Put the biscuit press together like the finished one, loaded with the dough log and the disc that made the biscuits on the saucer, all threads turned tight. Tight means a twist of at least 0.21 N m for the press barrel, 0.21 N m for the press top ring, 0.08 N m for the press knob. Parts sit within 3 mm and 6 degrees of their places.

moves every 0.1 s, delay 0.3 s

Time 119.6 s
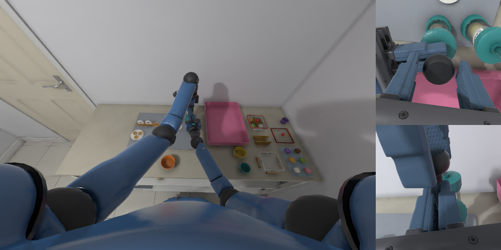C554 R505663393485504599599500515009e547652262 L506654389501600500493500600050e476613317

L500499500499446500500
L500500500499446500500
L499500500500445500500
L500499500500445500500
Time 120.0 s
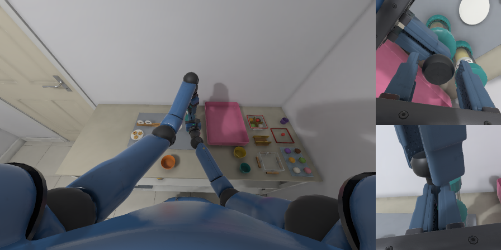C554 R505663393485504599599500515009e547652262 L506654389500600500421501562050e476613317

L500499500500446500500
L500500500500446500500
L500500499500446500500
L500500499499446500500
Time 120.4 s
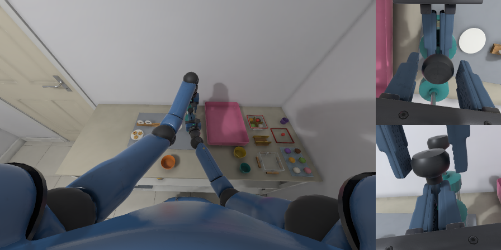C554 R505663393485504599599500515009e547652262 L506654390500600500402500482050e476613317

L500500500499446500500
L500500500500445500500
L500499500500445500500
L500499500500446500500
